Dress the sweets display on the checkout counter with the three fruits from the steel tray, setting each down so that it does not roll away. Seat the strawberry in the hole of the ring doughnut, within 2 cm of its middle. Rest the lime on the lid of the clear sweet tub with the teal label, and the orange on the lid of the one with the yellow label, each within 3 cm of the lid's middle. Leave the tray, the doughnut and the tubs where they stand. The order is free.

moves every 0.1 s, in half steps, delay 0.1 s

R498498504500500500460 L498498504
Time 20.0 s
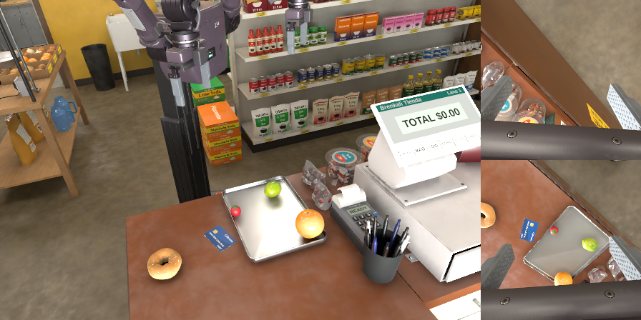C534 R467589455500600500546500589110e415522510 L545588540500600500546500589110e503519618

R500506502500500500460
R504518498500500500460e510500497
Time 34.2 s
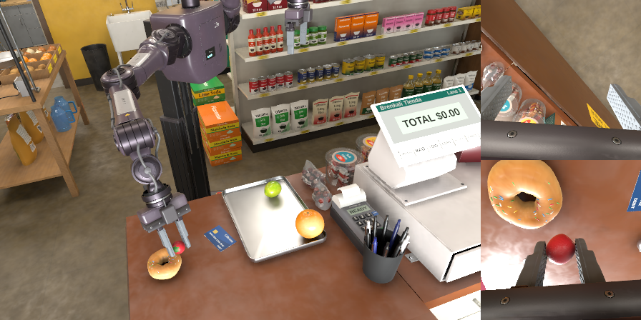C534 R452661388525591466580500560032e410588481 L545588539500600500546500589110e503519618

R450514505
R481520506
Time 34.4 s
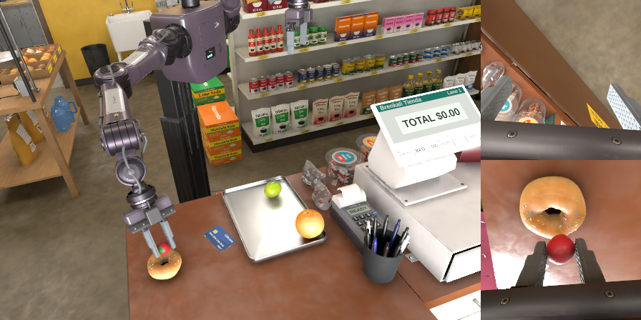C534 R444661388525591466580500560032e405586483 L545588540500600500546500589110e503519618

R496514504
R500504504
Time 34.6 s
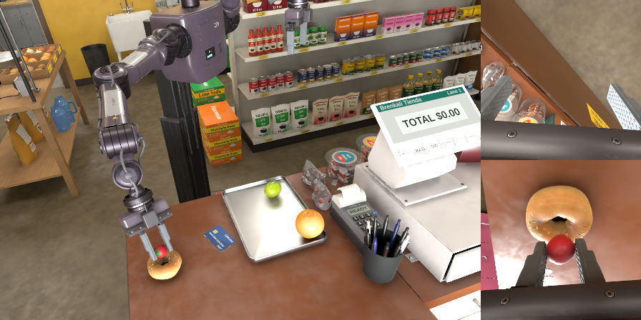C534 R443664389525591466580500561032e404586483 L545588540500600500546500589110e503519618

hold
hold
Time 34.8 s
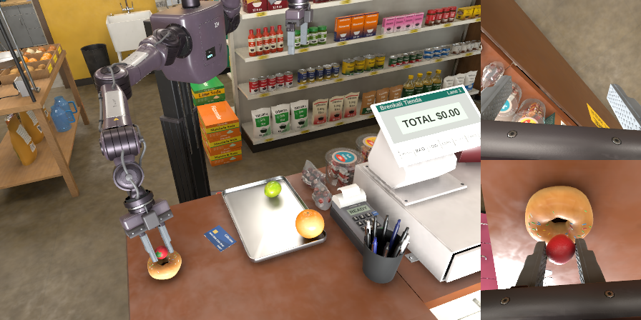C534 R443664388525591466580500561032e404586483 L545588539500600500546500589110e503519618

R497496506
hold
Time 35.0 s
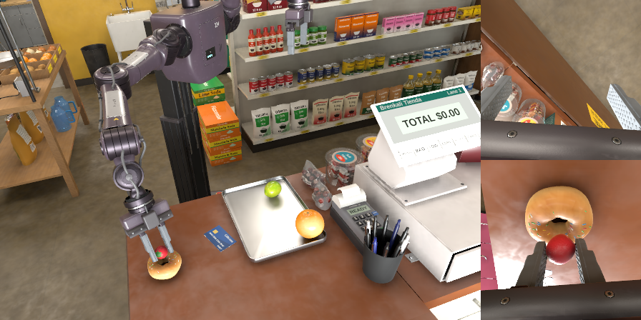C534 R443664388525591466580500561032e404586483 L545588539500600500546500589110e503519618

R498502504
R500508504
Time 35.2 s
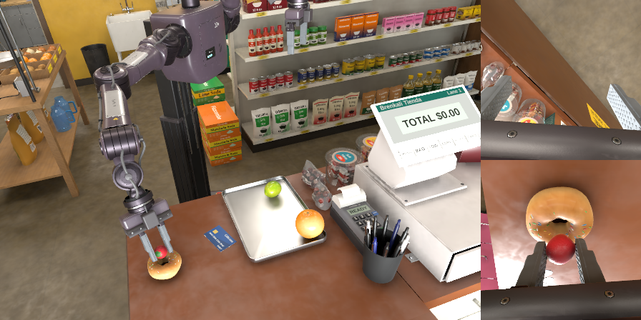C534 R443664388525591466580500560032e404586483 L545588540500600500546500589110e503519618

R501514506
R499516506
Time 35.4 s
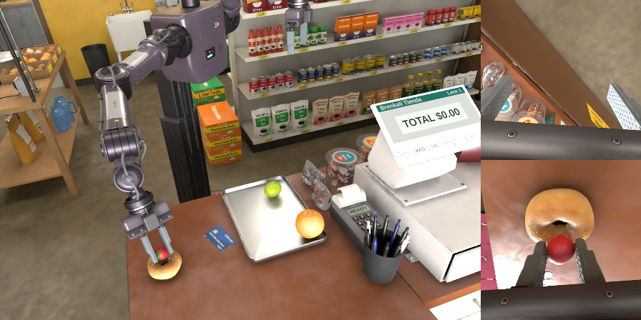C534 R443666388525591466580500561032e404587483 L545588539500600500546500589110e503519618

R496512504
R496506504
